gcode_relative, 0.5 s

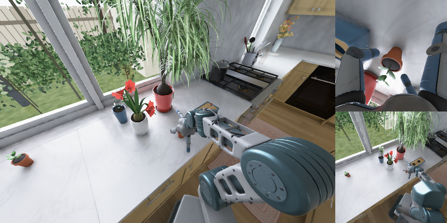R 428 338 988, 32 31 -89, -70 72 0, 83, tips 0 -51 158, 124 0 139, 0 51 158, -124 0 138. Base. Head 30 43. Camera 12 204 1556, 63 36 -69, 50 -87 0

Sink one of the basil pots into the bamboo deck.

G91 G1 X2.2 Y2.1 Z-6.6 A0.0 B0.0 C0.0 S80.3
M100 (thumb) 0.0 3.1 0.0
M100 (middle) 0.0 -3.9 0.0
